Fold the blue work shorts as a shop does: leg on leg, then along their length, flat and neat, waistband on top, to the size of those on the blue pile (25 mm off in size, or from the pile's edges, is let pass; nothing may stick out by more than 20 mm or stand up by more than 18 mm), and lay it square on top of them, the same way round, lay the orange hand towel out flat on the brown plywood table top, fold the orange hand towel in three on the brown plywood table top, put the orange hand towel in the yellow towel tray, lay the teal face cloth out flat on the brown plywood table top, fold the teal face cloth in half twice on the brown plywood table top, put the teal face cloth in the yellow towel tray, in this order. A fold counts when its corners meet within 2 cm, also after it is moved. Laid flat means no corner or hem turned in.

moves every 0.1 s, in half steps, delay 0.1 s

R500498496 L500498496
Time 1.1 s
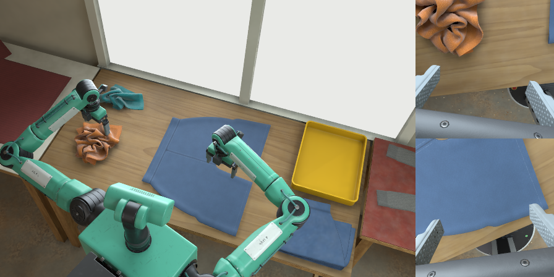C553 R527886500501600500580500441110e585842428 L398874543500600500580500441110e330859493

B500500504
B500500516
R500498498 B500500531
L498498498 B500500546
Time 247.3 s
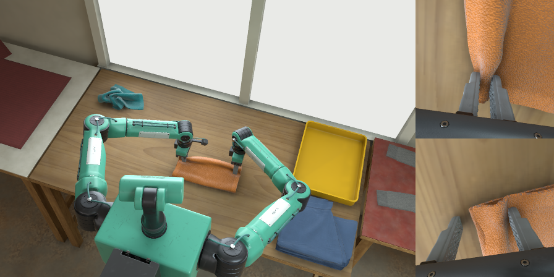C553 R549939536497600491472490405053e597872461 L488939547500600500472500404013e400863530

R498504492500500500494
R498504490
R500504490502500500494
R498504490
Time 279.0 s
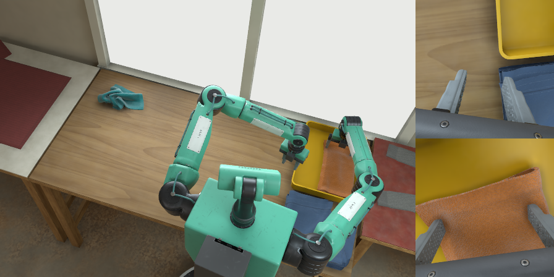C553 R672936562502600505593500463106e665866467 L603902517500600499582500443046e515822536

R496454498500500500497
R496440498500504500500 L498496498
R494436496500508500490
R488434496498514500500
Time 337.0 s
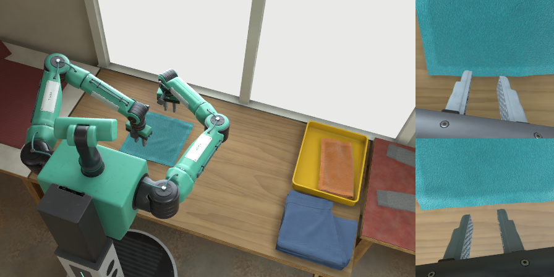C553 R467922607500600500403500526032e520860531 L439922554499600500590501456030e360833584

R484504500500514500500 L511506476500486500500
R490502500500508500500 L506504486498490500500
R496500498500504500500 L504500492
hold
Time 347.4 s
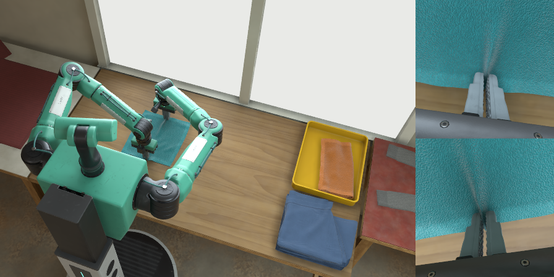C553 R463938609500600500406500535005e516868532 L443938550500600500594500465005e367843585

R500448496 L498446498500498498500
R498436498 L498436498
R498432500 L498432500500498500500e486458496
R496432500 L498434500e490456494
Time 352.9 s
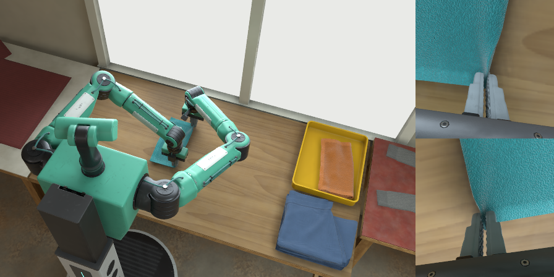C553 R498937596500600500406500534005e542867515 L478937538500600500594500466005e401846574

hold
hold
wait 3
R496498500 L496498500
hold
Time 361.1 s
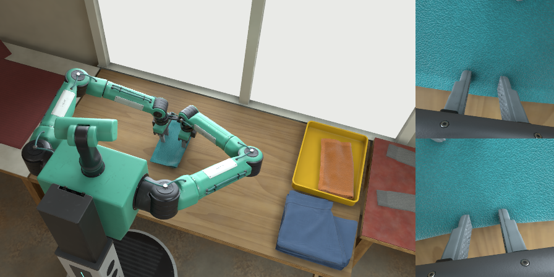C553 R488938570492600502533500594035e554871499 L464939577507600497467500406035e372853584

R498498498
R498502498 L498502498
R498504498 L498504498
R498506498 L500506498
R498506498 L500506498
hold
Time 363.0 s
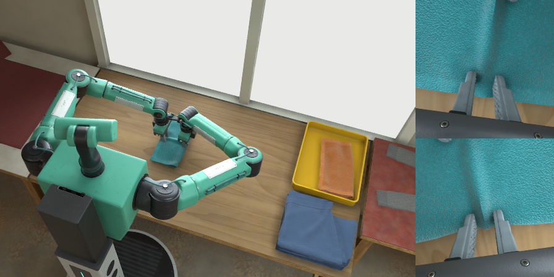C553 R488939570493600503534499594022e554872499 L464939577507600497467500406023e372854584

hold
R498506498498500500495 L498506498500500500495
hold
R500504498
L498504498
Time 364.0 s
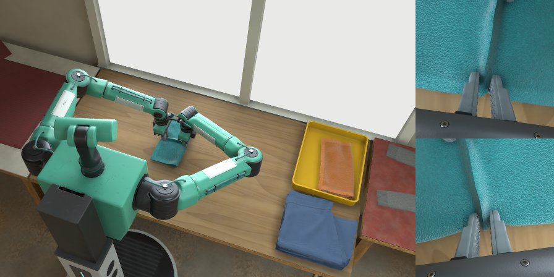C553 R488939570492600503534500594014e554872499 L464939577508600498467500406015e373854584

R498504498500500500493 L496506498498500500493
L496506498500500500495
L496506498500500500495
R500506498
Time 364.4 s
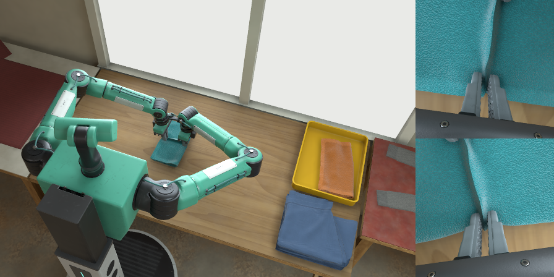C553 R488939570492600503534500594009e554872499 L464939577508600497466500406006e372854584

hold
R500504498
hold
R500506498
L496508498
hold
L496506498
R500504498
hold
R500506498
hold
hold
hold
R500504498
hold
R500506498 L496508498
hold
L496506498
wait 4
R500504498
L496508498
R500506498
L496506498
hold
hold
hold
R500504498
hold
R500506498
hold
L496508498
hold
L496506498
hold
hold
hold
R500504498
L496508498
R500506498
L496506498
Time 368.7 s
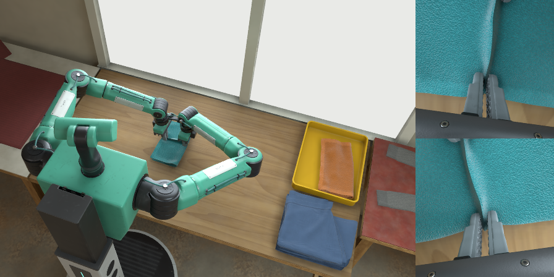C553 R488939570492600503534500594009e554872499 L464939577508600497466500406006e372854584

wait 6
R500500498 L496502498
R500494498 L496496498500500502500
R500482498 L494484498
R500466498 L494468498
R500450498498498498500 L494452500500498502500
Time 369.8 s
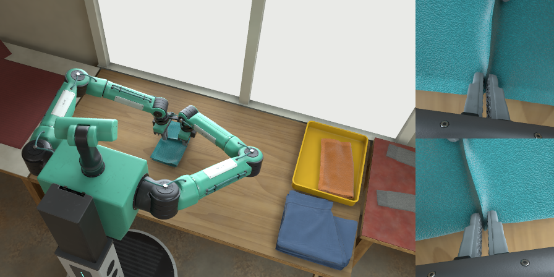C553 R488936570492600503534500594008e554870499 L464936577508600497466500406006e371852584

R500442498 L496444502
R500438502 L496440504
R502438504 L496440506e496464500
R504438508 L498438508
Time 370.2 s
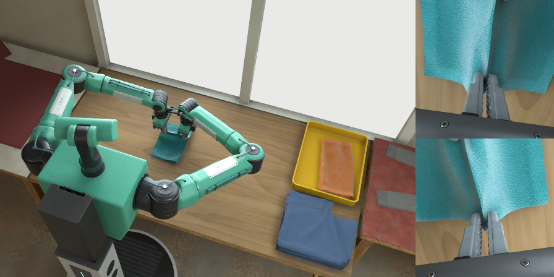C553 R488924570493600502533501595008e555865500 L464924577507600497467499406006e370846584

R504438510 L500438512
R504442512 L500442514
R506442516 L503442518
R509444522 L505444522
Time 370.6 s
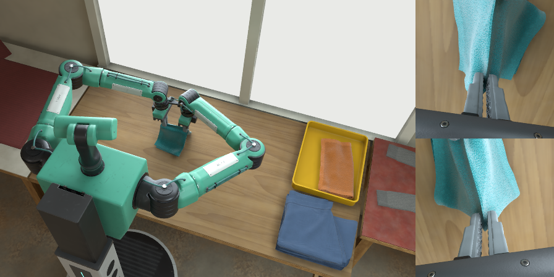C553 R489912573493600502533501595008e555859501 L465912580507600497467499406006e370840584

R509444524 L505446526
R509454524 L505456524e510476494
R509464520e490486514 L505466522e510480494
R506476514 L502476516e508490496
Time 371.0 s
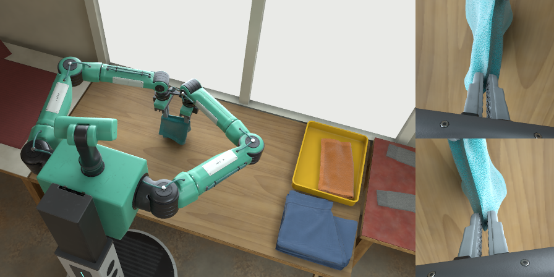C553 R491903578493600502533501595008e553855504 L467903585507600497467499406006e371835583

R504480508 L500482510e506500500
R500492502 L496492504e506502500
Le504502500
hold
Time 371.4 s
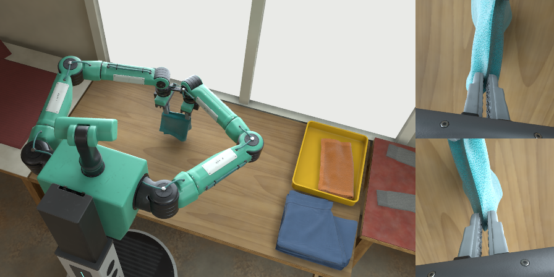C553 R491900579493600502533501595008e553854505 L467901586507600497467499406006e371834583

hold
hold
hold
hold
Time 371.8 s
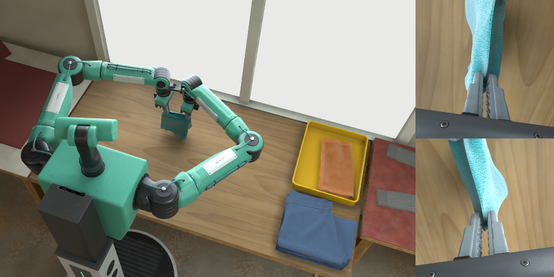C553 R491900579493600502533501595008e553854505 L467901587507600497467499406006e371834583

hold
hold
hold
hold
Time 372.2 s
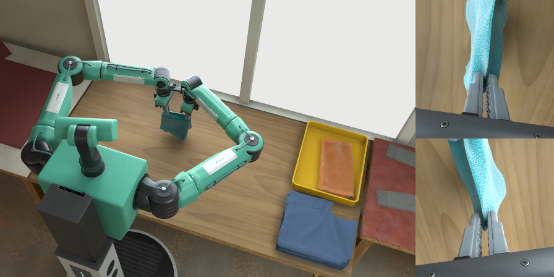C553 R491900579493600502533501595008e553854505 L467901587507600497467499406006e371834583

hold
hold
hold
hold
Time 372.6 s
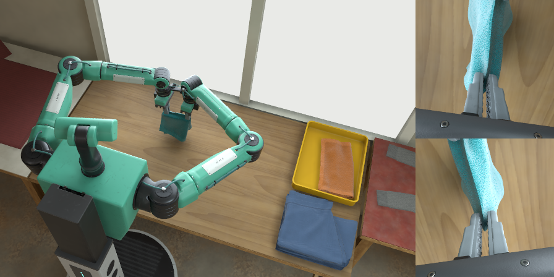C553 R491900579493600502533501595008e553854505 L467901587507600497467499406006e371834583

hold
hold
hold
hold
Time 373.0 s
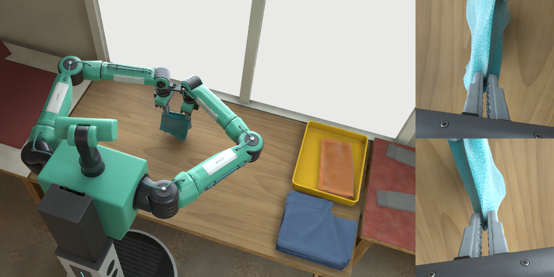C553 R491900579493600502533501595008e553854505 L467901587507600497467499406006e371834583

hold
hold
hold
hold
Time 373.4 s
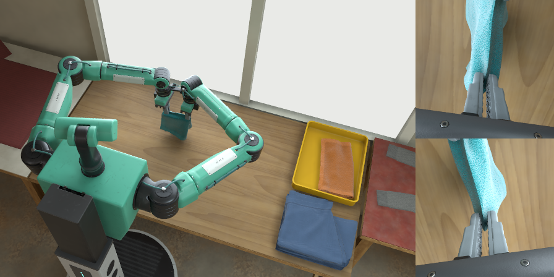C553 R491900579493600502533501595008e553854505 L467901587507600497467499406006e371834583

hold
hold
hold
hold
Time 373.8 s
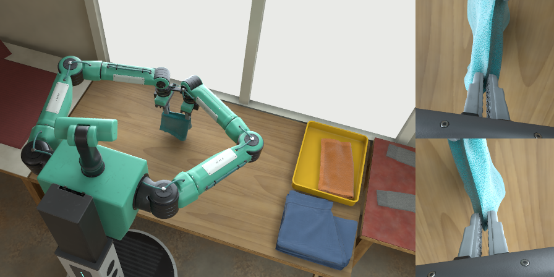C553 R491900579493600502533501595008e553854505 L467901587507600497467499406006e371834583

hold
hold
hold
hold
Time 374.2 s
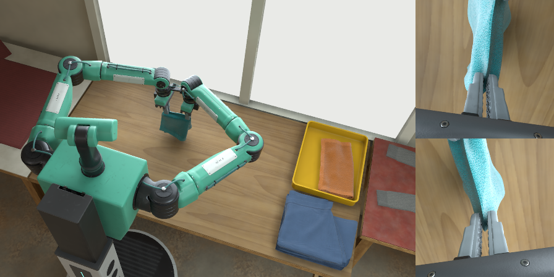C553 R491900579493600502533501595008e553854505 L467901587507600497467499406006e371834583

hold
hold
hold
hold
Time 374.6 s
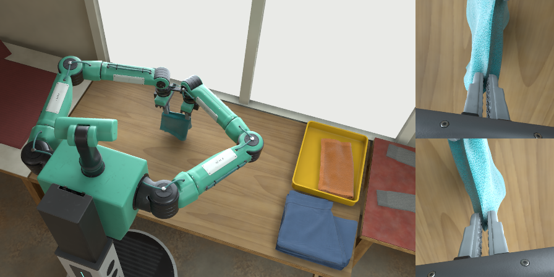C553 R491900579493600502533501595008e553854505 L467901587507600497467499406006e371834583

hold
R500500496 L496500496
R498504492502500498500 L494504492502500500500
R496510484506502498500 L492510486504500500500
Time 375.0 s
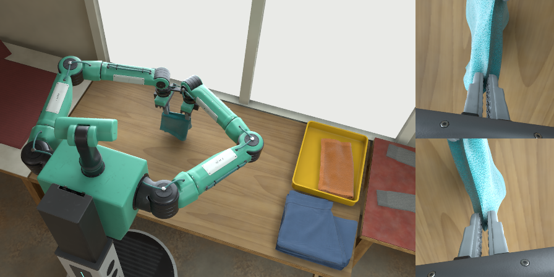C553 R491901579493600502533500595008e553854504 L467901586507600497467500406006e371834583

R491514476506502498500 L489516478506500500500
R487522466506500498500 L487522470508500498500
R485528460508500498500 L483526464508500498500
R485528458 L481528461506500498500
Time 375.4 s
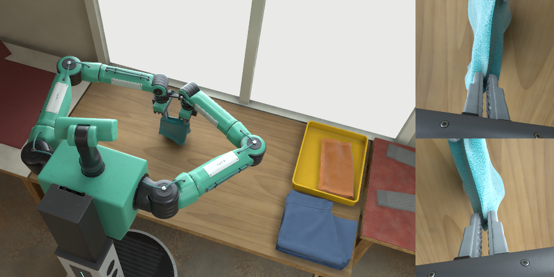C553 R489906572494600508533495594008e556856500 L465906580509600502467505406006e369835584

R485528456504500498500 L483528456
R483530456 L483530456502500500500e496508502
R483530456502500498500 L481530459504500500500e502502500
R485528456 L481528459
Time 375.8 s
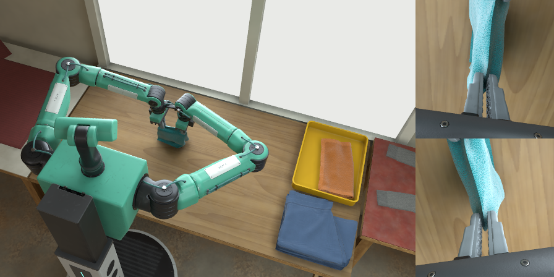C553 R486912564495599510533492594008e558859496 L462912571509599505467508406006e368836584

R485528456502500498500 L483528456
R483528456 L483530456
R483530456 L481530457
R483530456 L481530459
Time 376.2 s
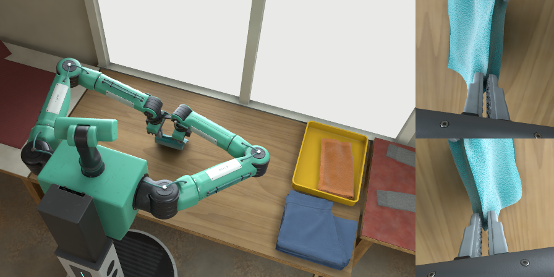C553 R483919555496599511533491594008e560863493 L459919562510599505467508406006e368839584

R485530456498500500500e506512488 L483530458
R485532456 L483530456
R485530458498500500500 L483530456498500500500
R483530456496500502500 L481532459496500502500e508518500
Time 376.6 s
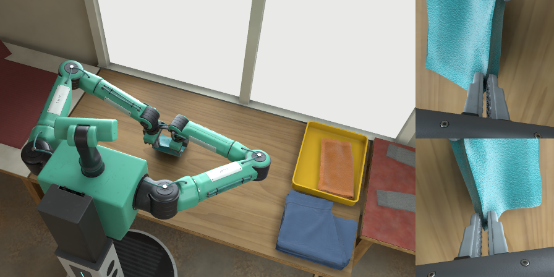C553 R479926546495599510533492594008e560866490 L456926553510599505467508406006e369843584

R483532456494500502500 L481534459494500502500e508520500
R485532456494500500500e496550484 L483530456494500502500e510522498
R485528456494500500500e493570476 L483528456494500504500e508522500
R485522460494500502500e493568474 L483522460494500504500e508520500
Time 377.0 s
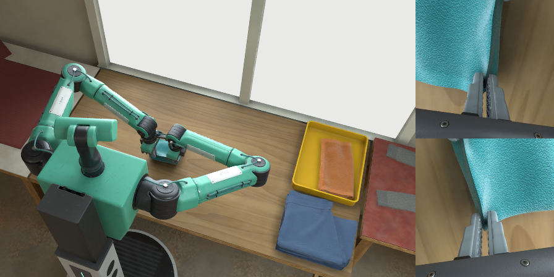C553 R476933537494600506533497594008e560876487 L453933544508600500466503406006e371847584

R487514466494500502500e491554478 L485514468
R491508476e492538486 L489508478
R494504486e494524492 L492504486498500500500
R496500492
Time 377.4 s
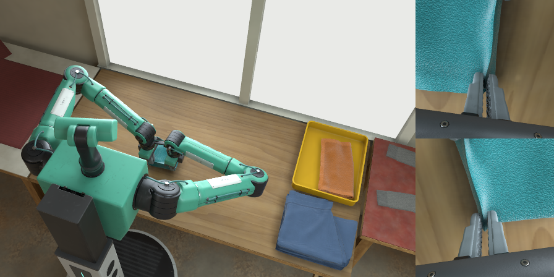C553 R475935532493600503533499594008e559885483 L451935539507600498466501406006e372849584

L496498498
hold
R500498500
hold
R500494504 L500494504
R502488508 L502490508
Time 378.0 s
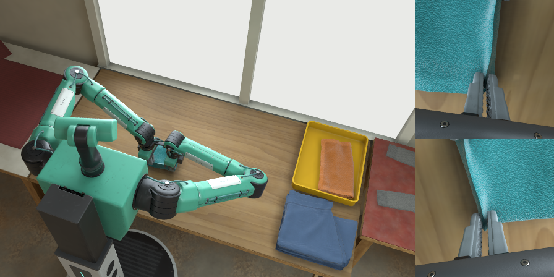C553 R474935531492600503533500594008e559885483 L451935539507600498466500406006e372849584

R505480518502500498500 L505480518504500500500
R507474526504500498500 L507472526506498498500
R511464534508500496500 L511464536506498498500
R513458542508500496500 L515458542508500498500
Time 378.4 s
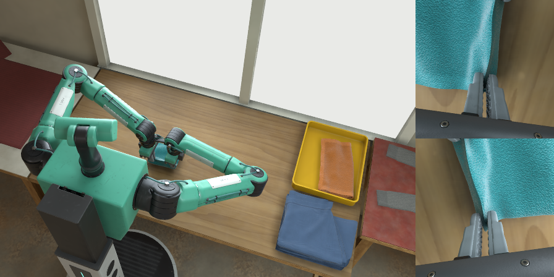C553 R476931536493600505533497594008e559882485 L452931543508600500467503406005e370845584

R515454548508500496500 L515454546510500498500
R517454548510500496500 L515454548510500496500
R515454548510500496500 L515454548510500496500
R515452548510500496500 L515454548510500496500e496466496
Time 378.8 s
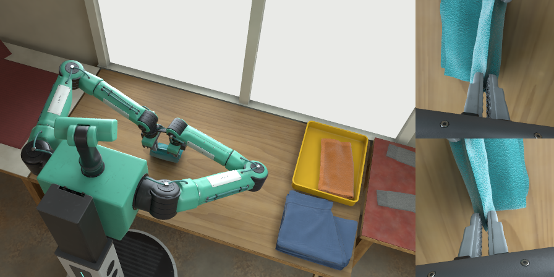C553 R479922546496599512533490594008e558878489 L456922553510599506467509406005e368839584

R517452548512500496500 L517452550512500496500
R517454548512500496500 L517454548512500496500
R517456550510500496500 L517456548512500496490
R515460552510500496500e497472520 L515458550512500496500
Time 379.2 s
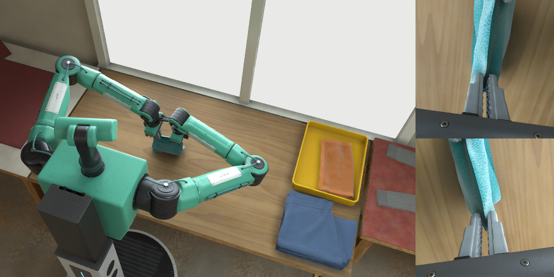C553 R483912557499598519533482593008e558873492 L460912564513598514467518407005e368833583

R517464552512500496500e496476516 L515464552510500496500
R518470554512500496500 L518470554512500496500
R520476553514500496500 L520476555514500496500
R520480557516500494500 L520480557516498496500
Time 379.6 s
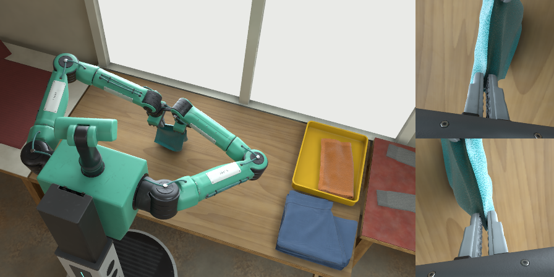C553 R487905568501596526532475591008e557869495 L464905575516596522468526409005e367830583

R522482559516500494500 L520482559516500494500e506494498
R522482561516500494500 L520484561516500494500e506494498
R522484561516500494500 L522486561516500494500e510496498
R520488559516500494500 L522488561516500494500
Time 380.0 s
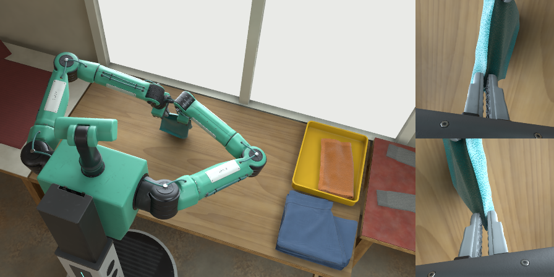C553 R492902581505593537531463588008e555868498 L468902589519593532469536412005e369828582

R520490553514500496500 L518490554514500496500
R515494544512500496500 L513494542512500496500
R509494528 L509494528
R504496514506500498500 L504496516506500498500
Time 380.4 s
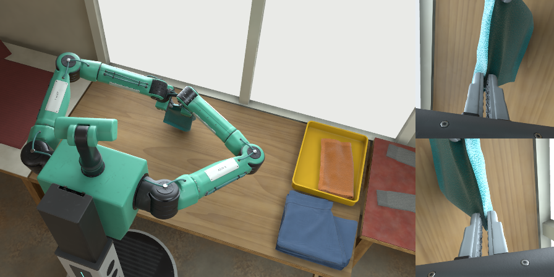C553 R496900592508589545529455584008e554868500 L472901599522589540470545416005e370829582

R500496506 L500496506
L498498500
hold
hold
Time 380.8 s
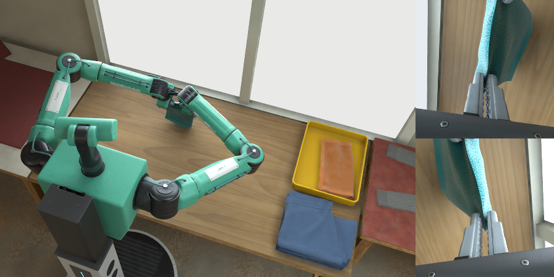C553 R496900594508588546529453583008e554868500 L473900601522588541471547417005e370829582

hold
hold
hold
hold
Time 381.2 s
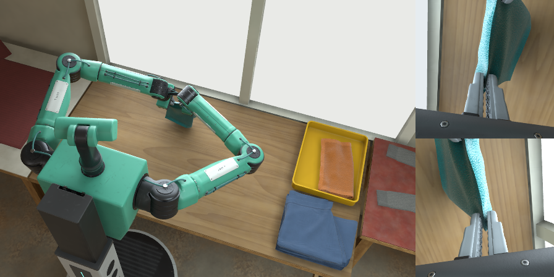C553 R496900594508588546529453583008e554868500 L473900601522588541471546416005e370829582

hold
hold
hold
hold
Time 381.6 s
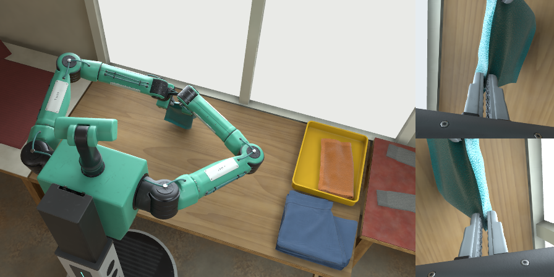C553 R496900594508588546529453583008e554868500 L473900601522588541471546416005e370829582

hold
hold
hold
hold
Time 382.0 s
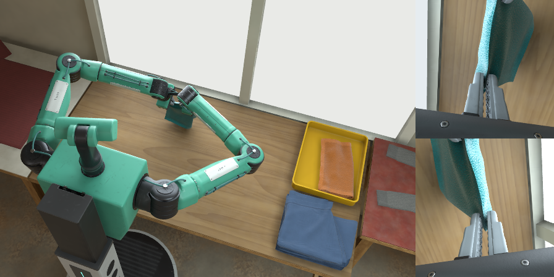C553 R496900594508588546529453583008e554868500 L473900601522588541471546416005e370829582

hold
hold
hold
hold
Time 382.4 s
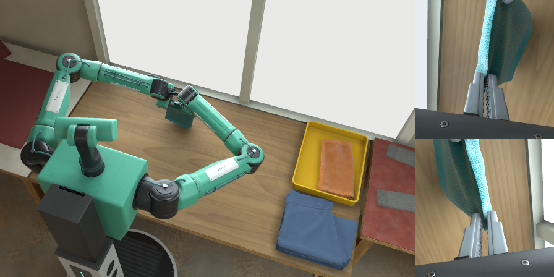C553 R496900594508588546529453583008e554868500 L473900601522588541471546416005e370829582

hold
hold
R498496494498500500500 L496498494498500500500
R496496486496500500500 L494496486496500502500
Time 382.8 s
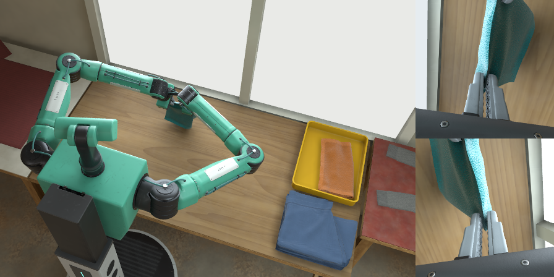C553 R496900593508588546529454584008e554868500 L473900601522588541471546416005e370829582

R489494476490500502500 L489494476492500504500
R485494464484500506500 L485492464486500504500
R481492453480500509500e500490502 L481494453478500507500e494498500
R476494443474500509500e502488502 L476496443474500509500
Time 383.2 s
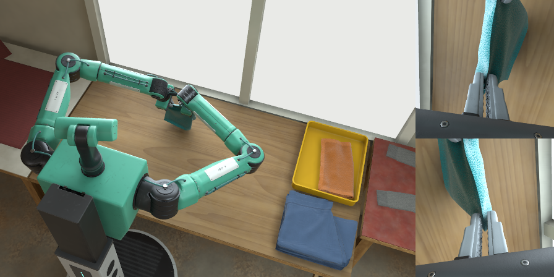C553 R494900588505592538531462587008e554867500 L471899595520592533469538413005e369828582

R474494437472500509500 L474494435472500511500
R474498433470500511500 L474496433470500511500
R472500429470500511500 L474500431470500511500
R472504431470500511500 L474506431470500513500e498516504
